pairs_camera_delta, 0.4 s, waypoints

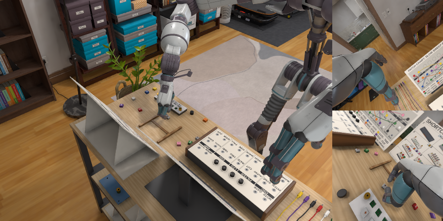R 2 20 1359, 1 75 66, -35 62 -70, 8, tips 24 38 134, 26 79 135, 8 54 93. L 267 95 574, 1 75 66, 86 -35 38, 119, tips 22 14 152, 30 -130 154, 6 -130 154. Base. Camera 936, -1 -75 -66

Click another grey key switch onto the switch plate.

R: position x=+3 y=+16 z=+9 rotation rx=+0.0 ry=-0.1 rz=+0.0 grip=-1 thumb thumb_x=+0 thumb_y=-1 thumb_z=+1 index index_x=+0 index_y=+0 index_z=+0 middle middle_x=+0 middle_y=+1 middle_z=+0 | L: position x=+0 y=+0 z=+0 | base forward=+0 left=+0 turn_left=+0.0
